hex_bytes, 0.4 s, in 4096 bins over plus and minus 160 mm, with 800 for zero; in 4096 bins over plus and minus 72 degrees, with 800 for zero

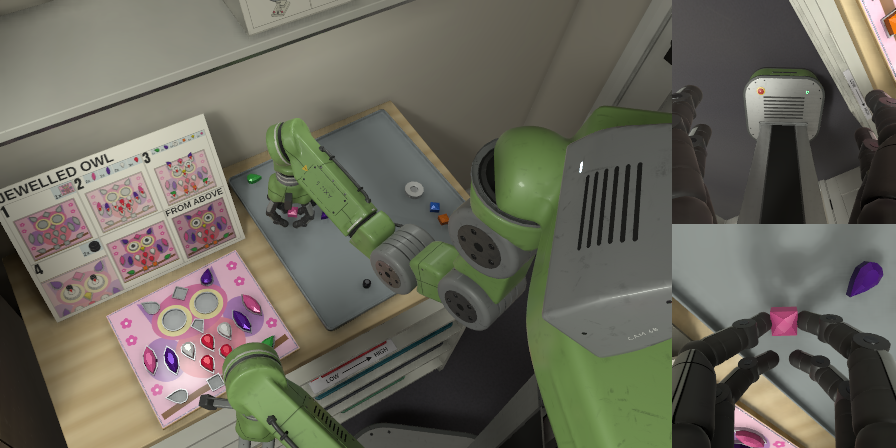R -38 1172 770, 0 100 0, 100 0 -8, 17, tips 18 -16 147, 18 17 147, -18 12 145, -18 -12 145. L -67 1089 287, 0 100 0, 11 0 99, 126, tips 18 74 147, 18 -74 147, -18 -74 147, -18 74 147. Base. Camera 1224, 4 84 54, 100 -5 0

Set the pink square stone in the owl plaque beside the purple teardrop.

43942F80E7FB804849FB2800800800800800800800800800800800800800800800800800800000800800800800800800800800800800800800800800800
